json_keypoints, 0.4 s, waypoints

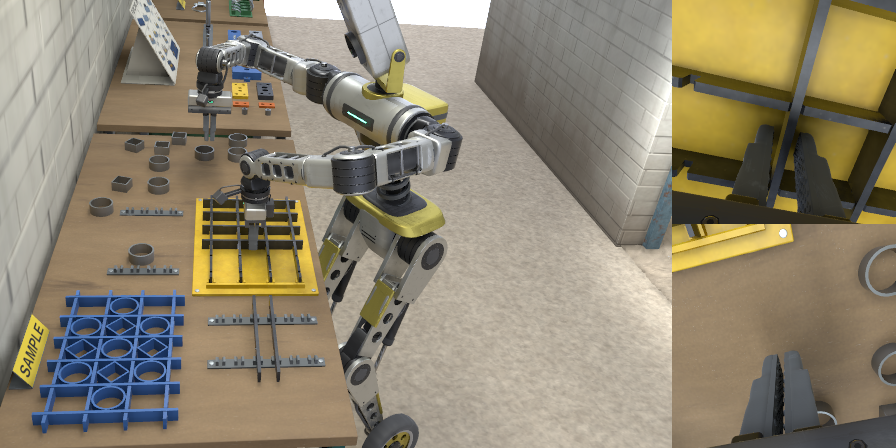R 325 -345 151, 0 0 -100, 87 -49 0, 4. L 398 -1 28, 0 0 -100, -49 -87 0, 18. Base. Camera 1223 1248 975, -56 -65 -51, -79 61 10
{"right": {"points": [325.1, -344.5, 271.4, 314.9, -338.7, 151.4, 335.5, -350.4, 151.4]}, "left": {"points": [397.9, -0.7, 147.9, 388.5, -17.5, 28.0, 407.1, 15.5, 27.9]}, "base": [0.0, 0.0, 0.000]}

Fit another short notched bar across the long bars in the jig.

{"right": {"points": [325.0, -344.5, 271.6, 313.5, -337.9, 151.5, 336.9, -351.1, 151.6]}, "left": {"points": [403.6, 12.3, 200.5, 395.2, -8.2, 80.6, 412.2, 32.2, 80.5]}}
